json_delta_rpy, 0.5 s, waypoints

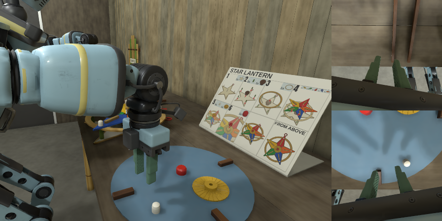R 401 -529 65, 0 0 -100, 24 -97 0, 36. L 397 337 157, -1 0 -100, -20 -98 0, 28. Base. Camera 265 -899 338, 43 85 -30, 90 -44 3

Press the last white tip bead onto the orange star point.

{"right": {"position": {"x": 7.1, "y": -53.4, "z": -5.0}, "rotation": {"roll": -0.3, "pitch": -0.5, "yaw": -1.9}}, "left": {"position": {"x": 0.1, "y": 0.0, "z": -0.1}}, "base": {"forward": -0.1, "left": 0.0, "turn_left": 0.0}}
